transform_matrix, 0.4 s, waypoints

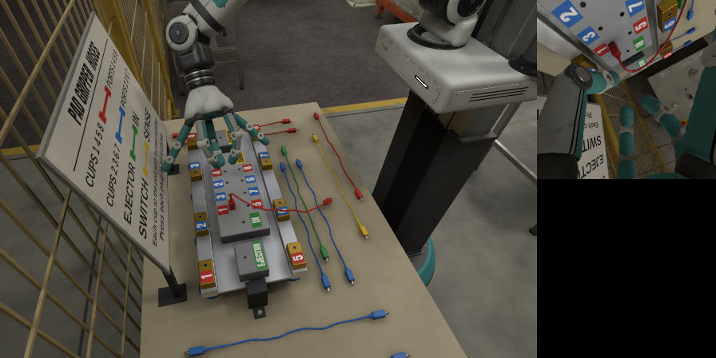R 655 218 204, -11 65 -75, -12 74 66, 37, tips 0 -26 147, 112 -37 130, 16 22 146, -15 21 146, -113 -37 129. Base. Camera 678 719 668, -16 -67 -73, -97 23 1
matrix: -0.986 -0.120 -0.114 0.655 -0.166 0.738 0.654 0.218 0.006 0.664 -0.748 0.204; gripper: 0.037; thumb: 0.000 -0.026 0.147; index: 0.112 -0.037 0.130; middle: 0.016 0.022 0.146; ring: -0.015 0.021 0.146; little: -0.113 -0.037 0.129
base: 0.000 0.000 0.000

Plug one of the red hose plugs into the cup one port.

matrix: -0.970 0.180 -0.166 0.559 0.099 0.908 0.407 0.216 0.224 0.378 -0.898 0.198; gripper: 0.047; thumb: 0.000 -0.031 0.147; index: 0.113 -0.037 0.129; middle: 0.019 0.025 0.146; ring: -0.018 0.026 0.146
